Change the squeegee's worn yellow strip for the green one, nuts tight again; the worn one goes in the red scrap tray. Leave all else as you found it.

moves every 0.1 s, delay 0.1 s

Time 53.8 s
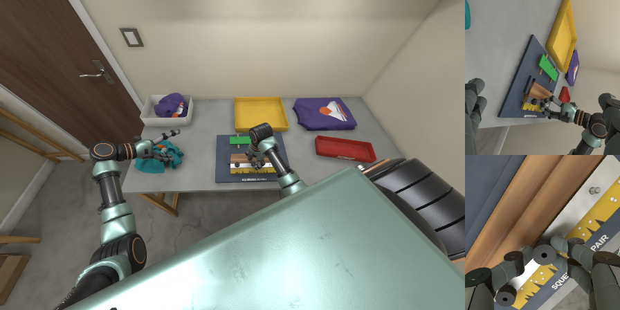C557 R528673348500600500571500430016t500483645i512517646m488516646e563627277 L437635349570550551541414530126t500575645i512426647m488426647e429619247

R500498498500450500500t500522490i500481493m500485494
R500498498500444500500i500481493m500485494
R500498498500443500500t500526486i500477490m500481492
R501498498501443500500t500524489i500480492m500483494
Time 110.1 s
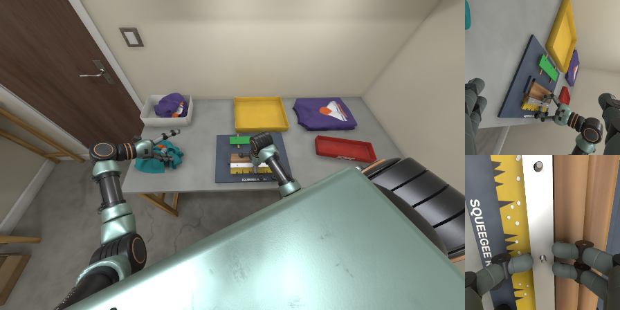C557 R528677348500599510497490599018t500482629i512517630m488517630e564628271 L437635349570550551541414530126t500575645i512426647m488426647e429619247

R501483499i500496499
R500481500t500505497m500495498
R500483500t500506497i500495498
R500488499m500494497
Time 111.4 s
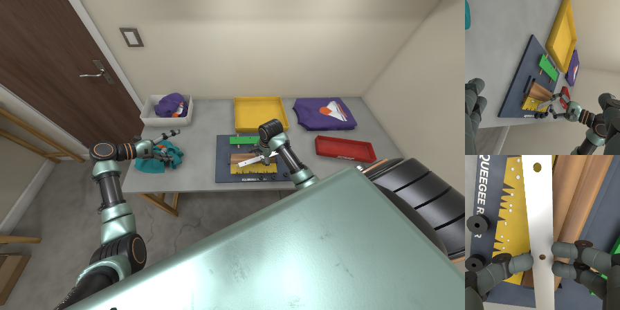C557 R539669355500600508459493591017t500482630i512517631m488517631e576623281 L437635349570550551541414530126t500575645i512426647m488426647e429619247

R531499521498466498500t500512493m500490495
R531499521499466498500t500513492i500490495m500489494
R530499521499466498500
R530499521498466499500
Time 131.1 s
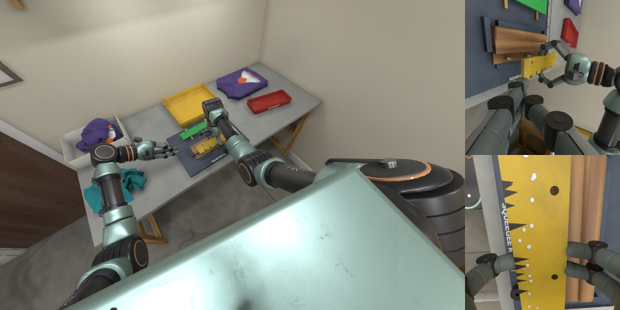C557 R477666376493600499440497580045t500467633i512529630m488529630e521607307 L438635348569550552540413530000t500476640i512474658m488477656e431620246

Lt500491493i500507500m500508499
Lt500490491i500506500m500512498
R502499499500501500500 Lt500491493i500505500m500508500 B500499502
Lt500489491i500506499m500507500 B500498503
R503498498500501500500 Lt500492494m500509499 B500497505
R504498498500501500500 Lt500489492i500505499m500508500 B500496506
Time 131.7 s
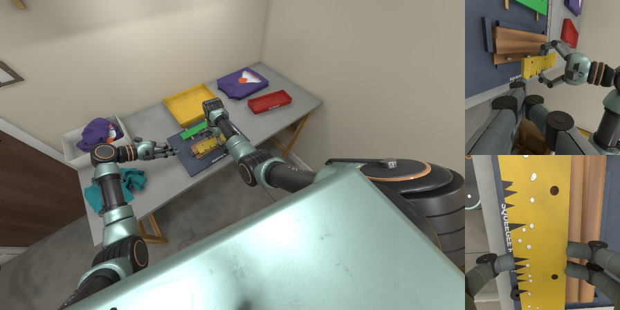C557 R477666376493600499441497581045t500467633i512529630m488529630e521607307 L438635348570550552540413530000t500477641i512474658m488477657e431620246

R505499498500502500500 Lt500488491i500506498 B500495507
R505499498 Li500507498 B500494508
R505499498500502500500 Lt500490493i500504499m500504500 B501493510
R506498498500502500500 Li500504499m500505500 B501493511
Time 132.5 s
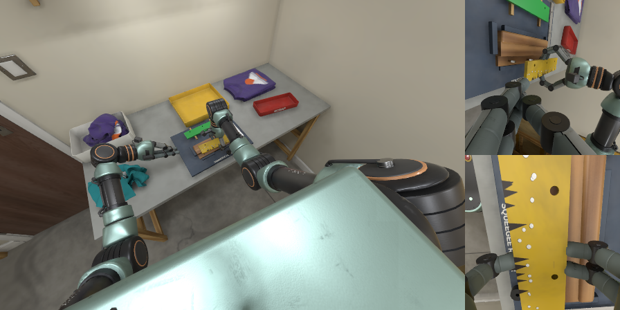C557 R482666375493600499446497584045t500467633i512529630m488529630e524610305 L438635348570550552540413530000t500475640i512476657m488474658e430620246

R509498497501503500500 Lt500493494i500506500m500509498 B501489517
R509499497500504500500 Lt500493495i500506500m500509499 B501488517
R509499496500504500500 Lt500494494m500510499 B501488518
R510499496500504500500 Lt500493494m500508500 B501487519
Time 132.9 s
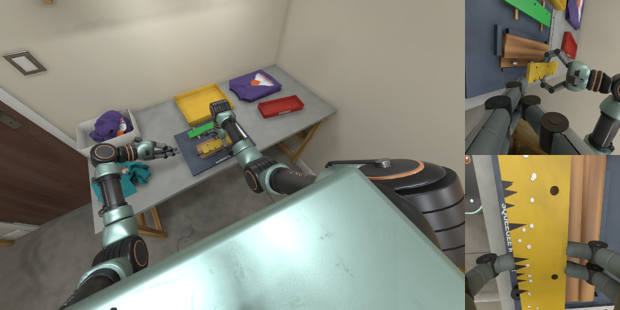C557 R485666374493600500451497587045t500467633i512529630m488529630e526613303 L438635348570550552540413530000t500475641i512474658m488476657e431620246

R510499495500504500500 Lt500493493i500505500m500509500 B501487520
R510499495500504500500 Li500505500m500507500 B501486521
R511498495500504499500 Lt500491491m500506500 B501486522
R511498495500504499500 Lt500491492i500507500m500505500 B501485522
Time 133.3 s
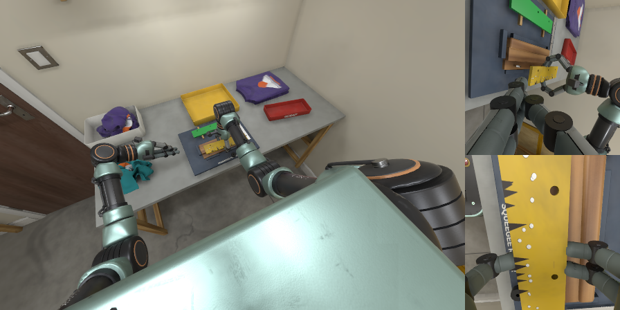C557 R490666372493600500457497590045t500467633i512529630m488529630e529615301 L438635348569550552540413530000t500477641i512474658m488475658e430620246

R511499495500505500500 Lt500489491i500507499 B501484523
R511499495500505500500 Lt500490492 B501484523
R511499494500505500500 Lt500492494i500504500m500506499 B501485524
R511498493500505500500 Lt500490493i500504500m500506499 B501484524
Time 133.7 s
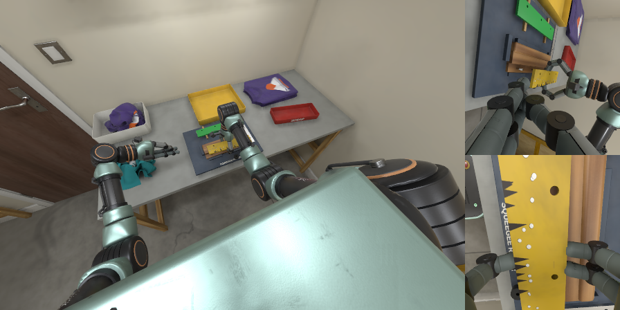C557 R494666370493600501462497593045t500467633i512529630m488529630e531617298 L438635348569550552540413530000t500477641i512476658m488475658e430620246

R510499493500505500500t500526488m500479490 Lt500492495i500504500m500506498 B501484524
R511499494500505500500 Lt500490493i500506500m500507498 B501484525
R511499493500505500500 Lt500490492i500507499m500504498 B501483525
R511498493500504500500 Lt500489491m500507498 B501483524
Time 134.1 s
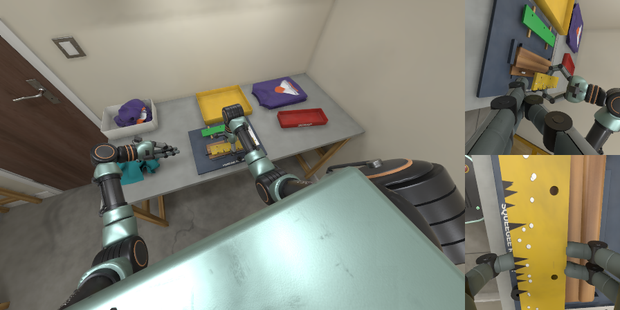C557 R498666368493600501470497595045t500466633i512529630m488528629e535619295 L438635348569550552540413530000t500476641i512474658m488477657e430620246

R511499492500505500500 Lt500491493i500505500m500508499 B501483525
R511499492500505500500 B501483526
R510499492500505500500 Lt500490492 B501483525
R510499493500505500500 Lt500492494m500510499 B501484524
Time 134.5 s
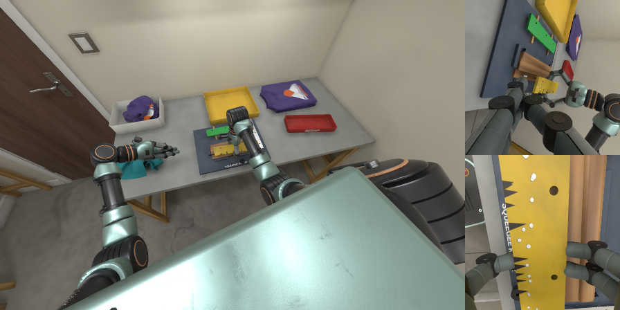C557 R503666365493600502478497597045t500466633i512529630m488528629e540622292 L438635348569550552540413530000t500476640i512473658m488477657e430620246

R510499492500505500500 Lt500491493m500508500 B501484524
R509498492500504500500 Lt500490492i500506499m500509500 B501484524
R509498492500504500500 Lt500491493m500508500 B501485524
R509499492500505500500 Lm500506500 B501485523
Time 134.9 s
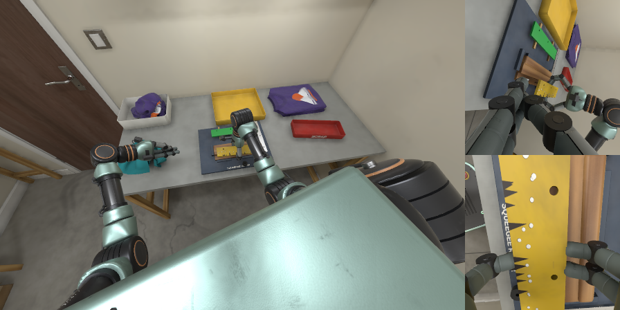C557 R507666362493600502483497599045t500466633i512529630m488528629e543623289 L438635348569550552540413530000t500476641i512475658m488475658e430620246

R509499492500505500500 Li500505499m500505500 B501485522
R508499492500504500500 Lt500489492i500505500 B501485521
R508498492500504500500 Lt500491493m500505499 B501486521
R508499492500504499500 Lt500490492 B501487520
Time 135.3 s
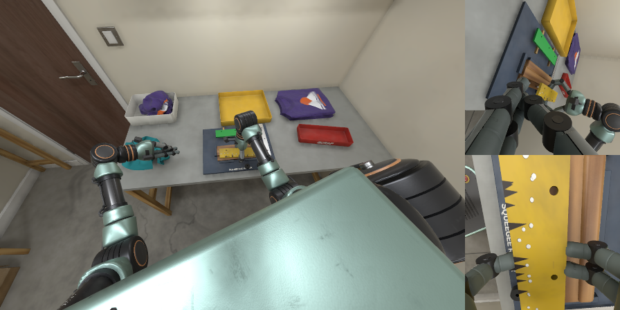C557 R510666359493600503490496599045t500466633i512529630m488528629e546625286 L438635348569550552540413530000t500476641i512475658m488474658e430620246

R507499492500504499500 Lt500491493i500505500m500506499 B501487520
R506498493500504500500 Lt500489492m500507498 B500488519
R506499493500504500500 Lt500490493i500506500m500507498 B500488518
R506499493500503500500 Lt500489492i500507499m500504498 B501489516
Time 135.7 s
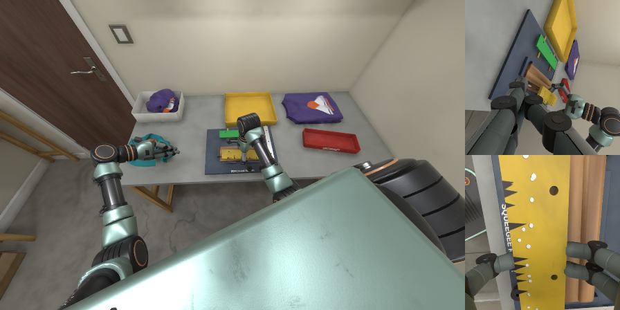C557 R513666356494600503497497600045t500466633i512529630m488528629e549626284 L438635348569550552540413530000t500476641i512474658m488476658e430620246

R506499493500503500500 Lt500490493m500508498 B501489515
R505499494500503500500 Li500505499 B501490515
R504498494500502500500 Lm500509499 B500491514
R504498494500502500500 Lt500493494i500506500m500508500 B500492512
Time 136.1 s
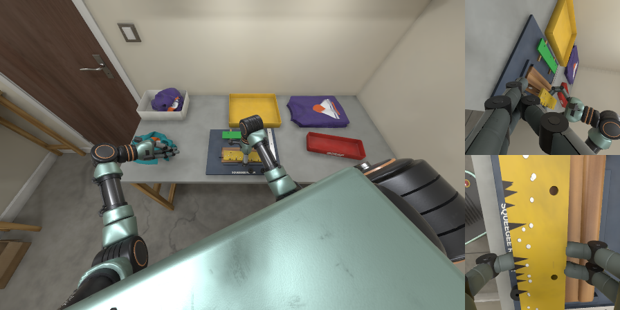C557 R515666354494600504501496600045t500466633i512529630m488528629e552626281 L438635348569550552540413530000t500474640i512474657m488477656e430620246

R503499494500502500500 Lm500512499 B500493511
R503498495500502500500 Lm500510499 B501493510
R503499497500502500500 Lt500492492i500506499m500508500 B501494509
R503499497500502500500 Lt500491491i500507498 B500495508
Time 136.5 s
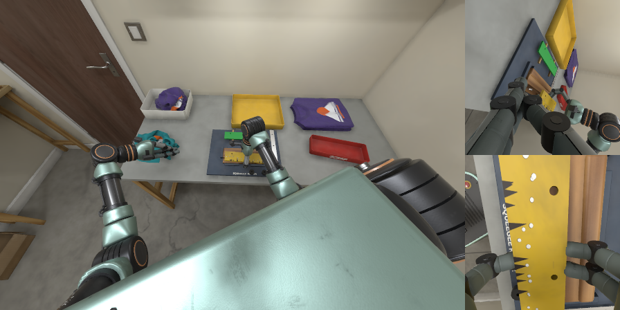C557 R517666352494600504504497600045t500466633i512529630m488528629e554627280 L438635348569550552540413530000t500476641i512474658m488476657e430620246

R502499497 B500496506
R501498496 Lm500506499 B500497505
R501498497 Lt500492494i500504500m500508499 B500498504
R501499498500501500500 Lt500489491i500506500
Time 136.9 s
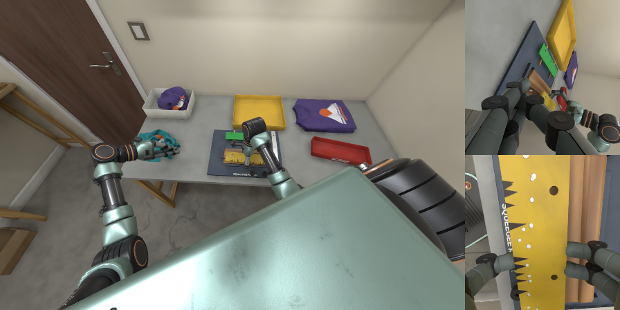C557 R518666351494600504505497600045t500466633i512529630m488528629e555627279 L438635348569550552540413530000t500477640i512477657m488475658e430620246

Lt500492494i500504500m500510498
Lt500488492m500509498
Lt500489492i500503500m500509497
Lt500491494
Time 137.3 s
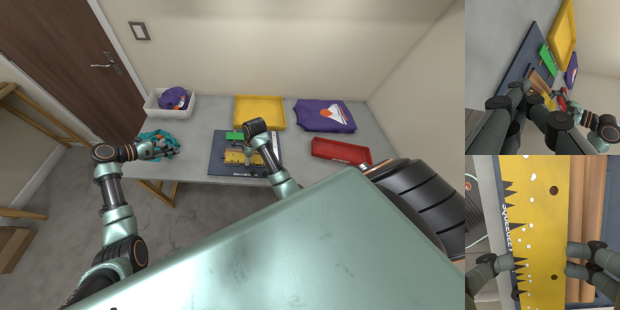C557 R518666351494600504506497600045t500466633i512529630m488528629e555627279 L438635348569550552540413530000t500477641i512477657m488476658e430620246

Lt500490493m500507497
Lt500490493m500504498
Lt500489491m500505499
Lt500491493
Lt500491492i500506500m500506500
Lt500492493m500506500
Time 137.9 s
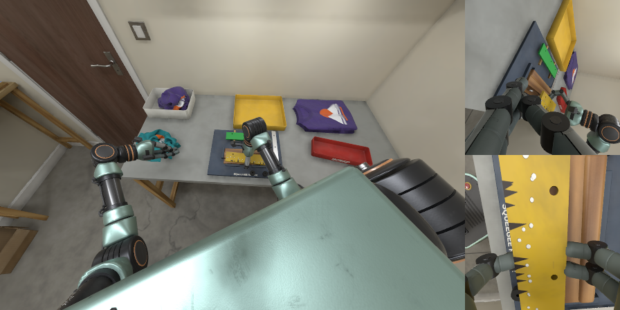C557 R518666351494600504506497600045t500466633i512529630m488528629e555627279 L438635348569550552540413530000t500474640i512474658m488477656e430620246

R502498499 Li500506499m500507500
R512498502501501498500 Lt500490492i500507499m500505500
R525497505501503496500 Lt500491493i500508498m500504500
R539496508502504495500 Lt500489492i500509498m500504500
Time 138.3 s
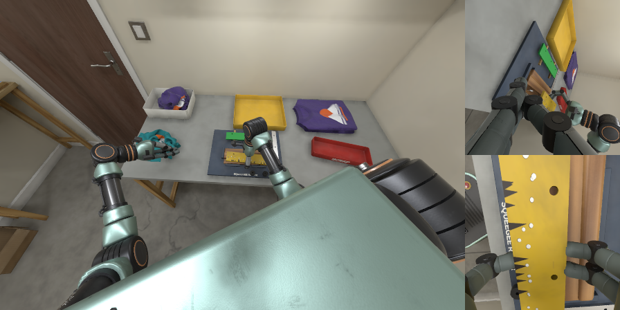C557 R520666351495600504507496600045t500466633i512529630m488528629e557627280 L438635348569550552540413530000t500476641i512473658m488477657e430620246

R550496510503505494500 Lt500490493i500509497m500503500
R555496511503505493500 Lt500489492i500509497
R556495511503506492500 Lt500490493i500506497m500504500
R555495511503506492500 Lt500491493i500506498
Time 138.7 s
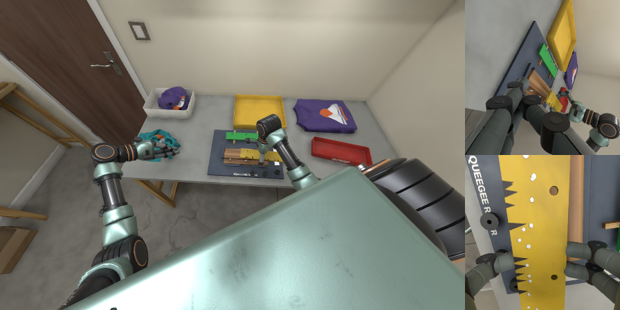C557 R542664357506600508514491599045t500466633i512529630m488528629e580621284 L438635348569550552540413530000t500475640i512476656m488475658e430620246

R555495511503506492500 Lt500492494m500505500
R554495511504505492500
R555495511504505492500 Li500506500
R555496511504505493500 Lm500508499
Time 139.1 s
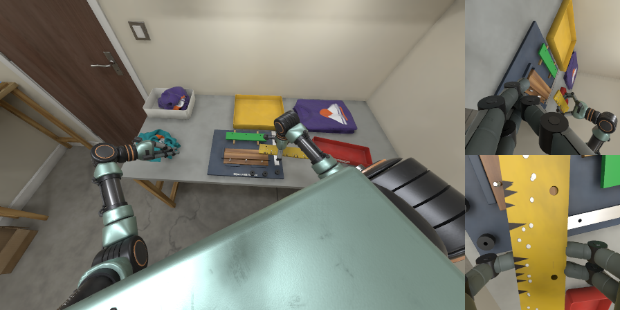C557 R566663362518598512521484597045t500466633i512529630m488528629e599609287 L438635348569550552540413530000t500474640i512476656m488473658e430620246

R555497511503505494500 Lt500492495i500506500
R553497511502503497500 Li500506500
R553497511 Li500506500m500505498
R553497511 Li500507500m500506498
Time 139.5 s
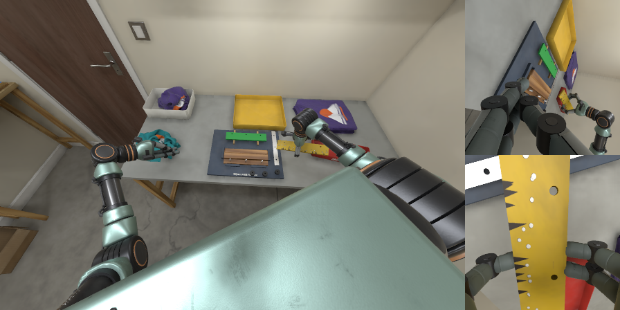C557 R587662367525596514525480595045t500466633i512529630m488528629e611597289 L438635348569550552540413530000t500474640i512475657m488474658e430620246

R552497510 Lt500494496i500507500
R552497510 Li500506500m500506499
R552497511
R552498511 Lt500495497i500506499m500506500
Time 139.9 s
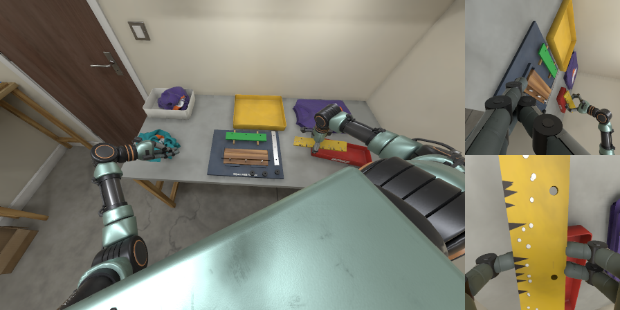C557 R614662373525596514525479595045t500466633i512529630m488528629e621578293 L438635348569550552540413530000t500473640i512472658m488476656e430620246

R552498510 Li500507499
R552498510 Lm500506500
R549497510 Li500507498m500507500
R539498507 Lt500495496i500507499m500506500
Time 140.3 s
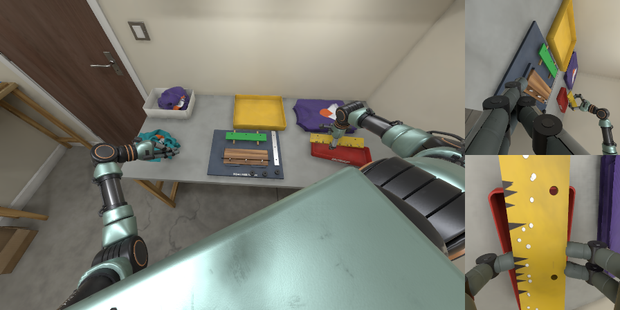C557 R637662378525596514525480595045t500466633i512529630m488528629e620578295 L438635348569550552540413530000t500474640i512474657m488476657e430620246

R525498504 Li500507499m500506500
R512499501 Lt500494495i500508499m500506500
R503498499 Lt500492494i500507500
Lt500492494i500507500m500505500
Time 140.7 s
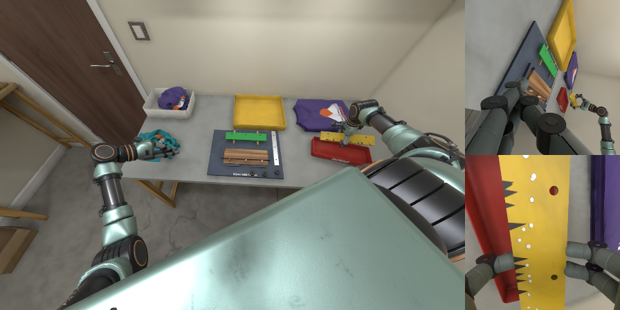C557 R646662380524596514525480595045t500466633i512529630m488528629e618580297 L438635348569550552540413530000t500474641i512475657m488474658e429620246

Li500506500m500504499
Li500506500m500506499
Lm500507498
R498498498 Lt500491493
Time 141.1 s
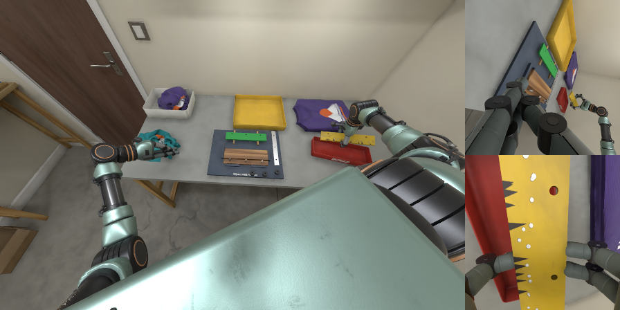C557 R646662380525596514525479595045t500466633i512529630m488528629e618580297 L438635348569550552540413530000t500475641i512474658m488473658e430620246

R498497497 Lt500491494i500506500
Li500506500m500509498
R499497498 Lm500509498
Lt500493495m500512498
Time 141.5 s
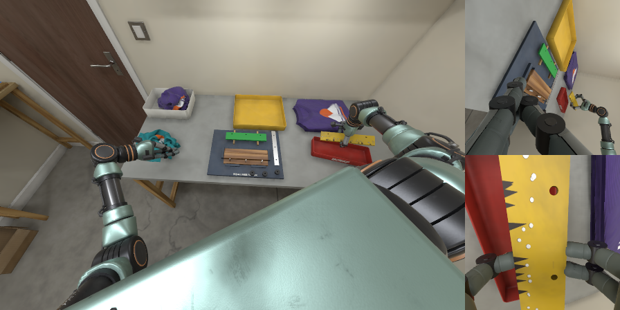C557 R646662380525596514525479595045t500466633i512529630m488528629e618580297 L438635348569550552540413530000t500474641i512472658m488477656e430620246

Lt500494496m500508499
R501503497 Li500508499m500508500
R503512493500501499500 Lt500494495
R504519491 Li500506498m500511499
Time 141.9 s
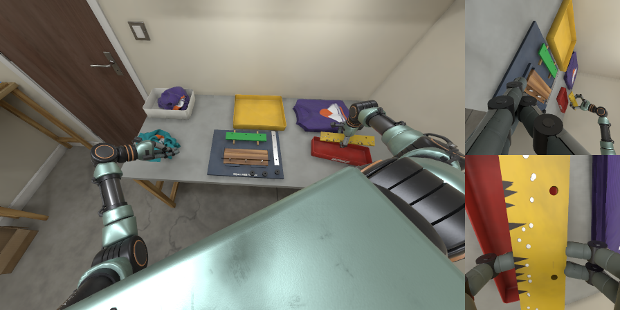C557 R646663380525596514525479595045t500466633i512529630m488528629e618580297 L438635348569550552540413530000t500474641i512473658m488477657e430620246

R504522492500501500500 Lt500494494i500506499m500509500
R503523494 Lt500492493i500506499
R501522497501501500500 Lt500492492i500507500
R500519498 Lt500491492
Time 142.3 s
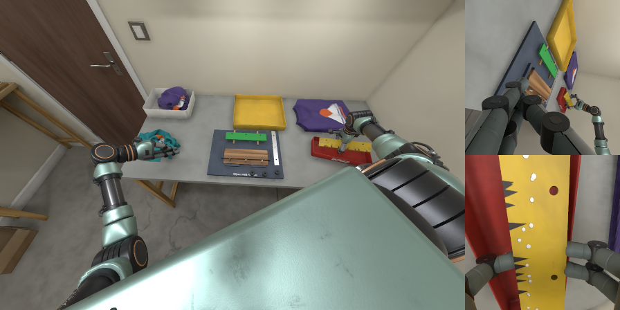C557 R648674377525596514526479594045t500466633i512529630m488528629e614587297 L438635348569550552540413530000t500476641i512475657m488475658e430620246

R499513498 Lt500490491i500506500m500507499
R499506498t500514495i500489496m500489496 Lt500488491i500505500m500507499
Rt500500501i500499500m500499500 Lt500489492i500505500m500506499
R500499498t500499501i500501500m500501500 Li500505500m500509499
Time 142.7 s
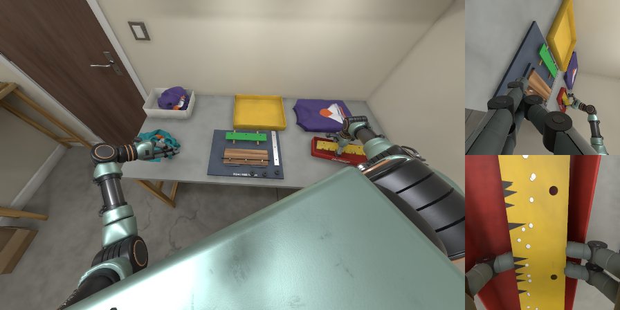C557 R648679377525596514527479594046t500465634i512528630m488528629e610592299 L438635348569550552540413530000t500476641i512474658m488477658e430620246

Rt500499503i500503501m500503501 Lt500490492i500507500m500508499
R499498499t500497505i500504503m500503503 Lt500490491i500508499
Rt500497505m500503504 Lt500490490
Rt500499500i500505505m500505505 Li500505499
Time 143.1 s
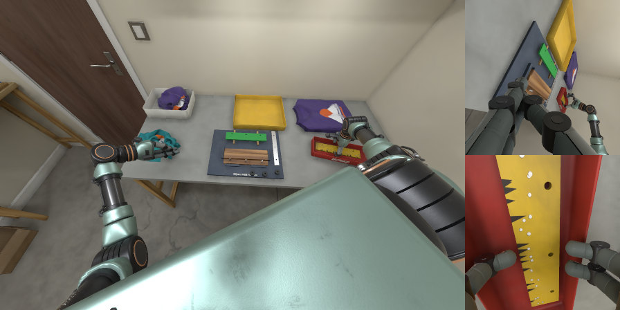C557 R648680377526596514527479594053t500462638i512532632m488532631e609592299 L438635348569550552540413530000t500476641i512474658m488477658e430620246

Rt500502496m500504504 Li500504500
Ri500503503 Lt500487489i500505500
Ri500502502 Lt500491493i500505500
Rt500499500i500502502 Lt500489491
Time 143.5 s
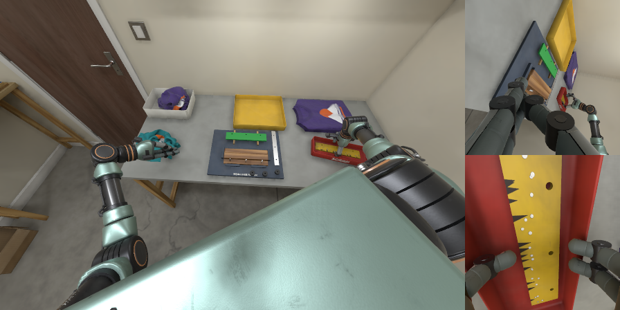C557 R648679377526596515527479594056t500463635i512536636m488536636e610592299 L438635348569550552540413530000t500477640i512474658m488478657e430620246

Rt500499501 Lt500491492i500508499
Lt500489490i500508498m500508499
Lt500487488i500507498
Ri500502501 Lt500491491i500504499m500507499
Lt500490491i500505499
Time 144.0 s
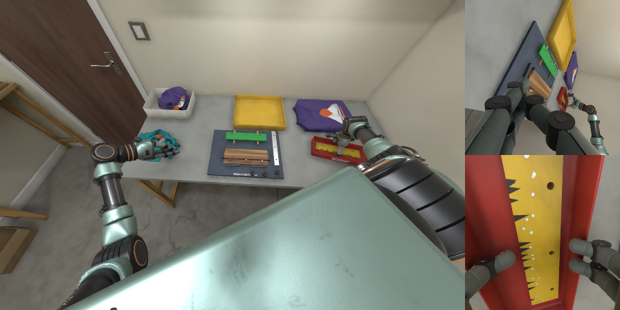C557 R648679377526596515527478594057t500462636i512536637m488536636e610592299 L438635348569550552540413530000t500477640i512477657m488478657e430620246

Lt500491492i500505500
R500494498 Lt500489492i500505500m500507499
R500486498 Lt500491493i500504500
R500475499 Lt500488491i500504500m500507498
R500466498t500500499i500499499 Lt500491493
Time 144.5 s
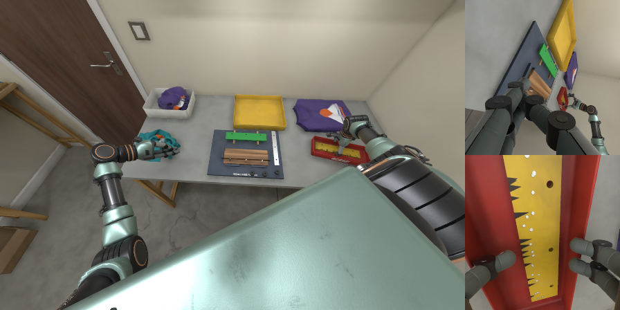C557 R648677377526596515527479594057t500462636i512537638m488536636e612590298 L438635348569550552540413530000t500477640i512477657m488478657e430620246

R499466498 Lt500490492
R499474498 Lt500489491i500505500m500508499
R499485499m500500501 Lt500487488i500504500m500509499
R499492499 Lt500490491m500506500
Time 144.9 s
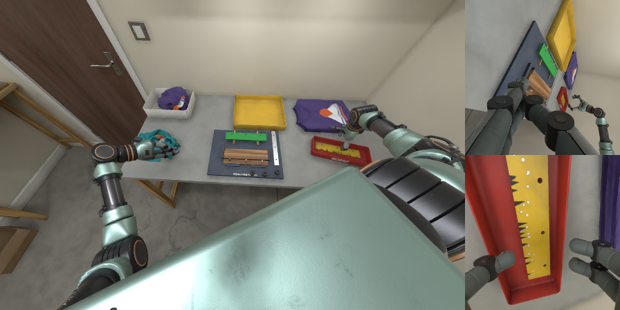C557 R648665377526596514527479594057t500462636i512536637m488536636e619579296 L438635348569550552540413530000t500476640i512475658m488479656e430620246

Lt500489490i500507499m500508500
Lt500491491i500508498m500507499
Lt500489490i500506498m500506499
Rt500499501i500502501m500502501 Lt500490492m500509498
